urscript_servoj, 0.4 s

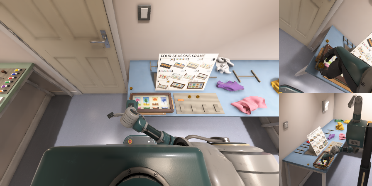R joints 0 12 -58 121 -26 -89 55, 327 62 852, 2 0 -100, 100 1 2, 31, tips 15 24 124, 23 70 125, 6 70 125, -10 40 66, -21 39 59. Torso joints 791. Base. Head 0 62. Camera 116 -2 1493, 47 0 -88, 0 -100 0
servoj([-0.0066, 0.2165, -1.0181, 2.1065, -0.4518, -1.5533, 0.9668])
rq_move(173)
set_thumb([0.015, 0.024, 0.124])
set_index([0.023, 0.070, 0.125])
set_middle([0.006, 0.070, 0.125])
set_ring([-0.010, 0.040, 0.066])
set_little([-0.021, 0.039, 0.059])
set_torso([0.791])
set_base([0.000, 0.000, 0.0000])
set_head([0.0006, 1.0812])

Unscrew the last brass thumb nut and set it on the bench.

servoj([-0.0170, 0.2166, -1.0190, 2.0628, -0.4530, -1.5127, 0.9875])
rq_move(172)
set_middle([0.006, 0.069, 0.125])
